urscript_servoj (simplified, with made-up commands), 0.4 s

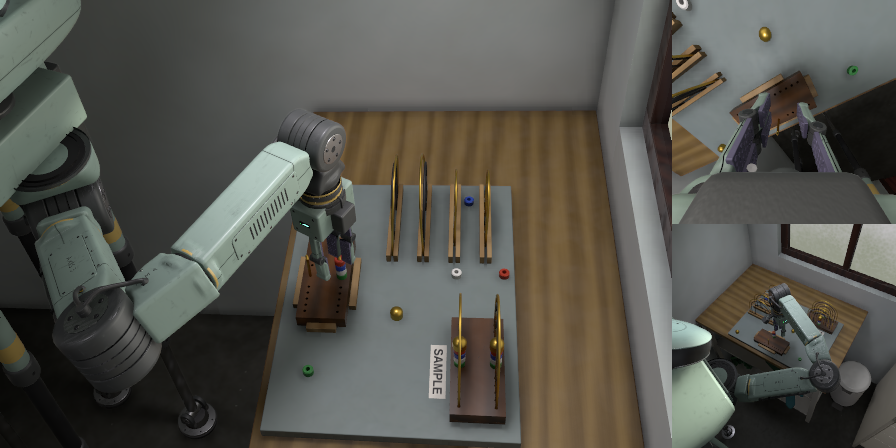R joints 45 105 -76 123 -70 93 -89, 589 131 134, 0 0 -100, -18 -98 -1, 34. Torso joints 554. Base. Camera 1046 -574 1126, -36 57 -74, 90 43 -10
servoj([0.7773, 1.8260, -1.3235, 2.1407, -1.2263, 1.6288, -1.5556])
rq_move(183)
set_torso([0.554])
set_base([0.000, 0.000, 0.0000])

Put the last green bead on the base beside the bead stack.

servoj([1.0332, 1.7503, -1.3036, 2.1951, -1.2688, 1.6754, -1.7598])
set_base([0.000, 0.000, 0.0001])
